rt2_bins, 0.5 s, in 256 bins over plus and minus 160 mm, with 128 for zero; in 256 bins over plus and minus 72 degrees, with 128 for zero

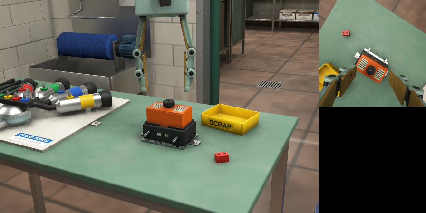R 750 -561 156, 0 0 -100, 40 -92 0, 89. Camera 1541 -139 424, -82 -46 -35, -47 88 -4

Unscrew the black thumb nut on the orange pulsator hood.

0 125 131 109 128 128 76 191
